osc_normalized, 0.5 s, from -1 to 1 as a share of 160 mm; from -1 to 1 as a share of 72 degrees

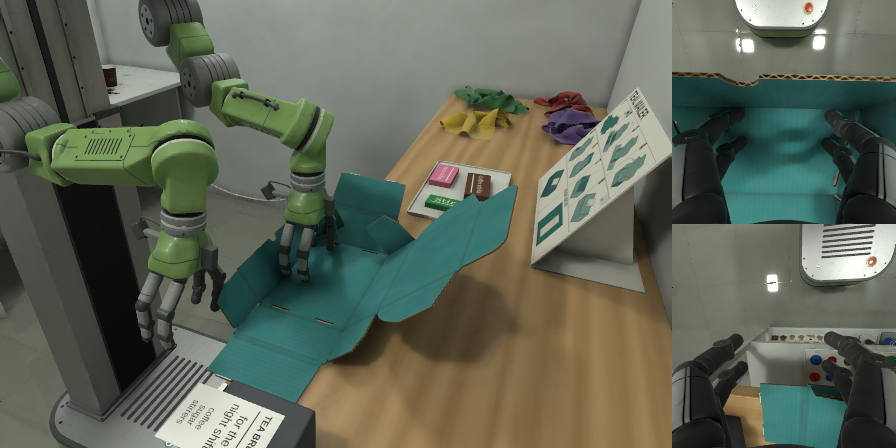R 375 -229 836, -7 -15 -99, 0 99 -15, 90, tips 18 -53 147, 18 53 147, -18 54 147, -18 -53 147. L 468 15 817, 1 0 -100, 2 100 0, 89, tips 19 53 146, 18 -52 146, -18 -53 146, -18 54 146. Base. Camera 783 -632 1317, -32 80 -51, 92 39 2

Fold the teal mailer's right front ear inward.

[0.406, 0.124, 0.100, 0.096, -0.047, -0.007, -0.43, 0.000, 0.000, 0.000, 0.000, 0.000, 0.000, 0.000, 0.000, 0.000, 0.000, 0.000, 0.000, 0.003, -0.001, -0.002, 0.000, 0.000, 0.000, -0.46, 0.000, 0.000, 0.000, 0.000, -0.015, 0.008, 0.000, 0.000, 0.000, 0.000, -0.007, 0.003, 0.000, 0.000, 0.000]
